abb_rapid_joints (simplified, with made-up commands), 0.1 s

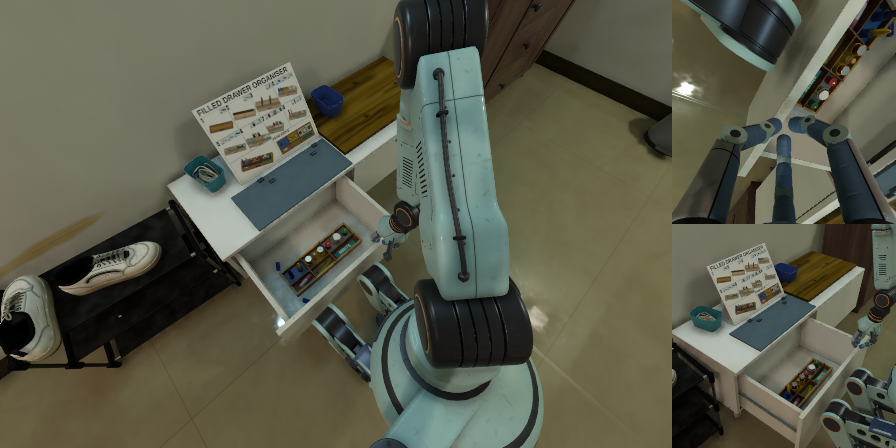R joints 40 43 142 -35 -30 -6, 229 -185 270, 20 0 -98, 98 0 20, 11, tips 0 -11 147, 13 7 147, -13 7 146. Torso joints 3. Base. Camera 71 167 1048, 34 -32 -89, -68 -73 0
MoveAbsJ [40.2,42.6,142.4,-34.9,-29.6,-6.4], v10, fine, tool0;
g_MoveTo 11.5;
Set_thumb [0.0,-11.5,147.0];
Set_index [12.5,7.4,146.6];
Set_middle [-13.2,7.5,146.4];
Set_torso [2.5];
Set_base [0.0,0.0,0.0];

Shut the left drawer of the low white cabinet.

MoveAbsJ [43.5,48.1,143.7,-32.0,-35.4,-13.8], v300, fine, tool0;
g_MoveTo 2.4;
Set_thumb [0.0,-5.5,147.0];
Set_index [8.5,4.9,146.6];
Set_middle [-9.2,5.5,146.5];
Set_base [-0.1,0.1,0.0];
